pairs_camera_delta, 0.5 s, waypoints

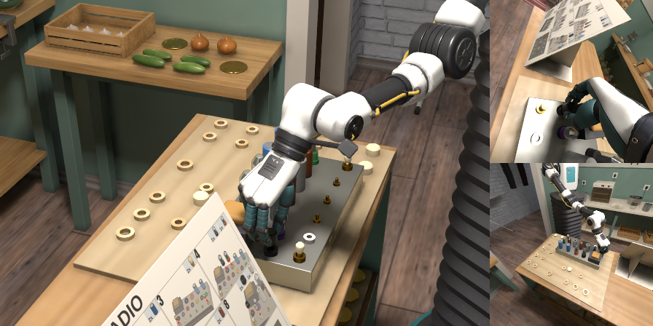R 43 119 1268, 0 85 53, -71 38 -60, 15, tips 14 32 124, 24 63 125, 6 61 125, -10 43 56, -22 42 51. Base. Camera 882, 0 -85 -53

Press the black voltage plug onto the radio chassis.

position x=+1 y=+14 z=+10 rotation rx=+0.4 ry=-0.1 rz=+0.1 grip=-15 thumb thumb_x=+2 thumb_y=+26 thumb_z=-10 index index_x=-2 index_y=-13 index_z=-4 middle middle_x=-1 middle_y=-13 middle_z=-6 ring ring_x=+0 ring_y=+0 ring_z=+0 little little_x=+0 little_y=+0 little_z=+0 | base forward=+0 left=+0 turn_left=+0.0
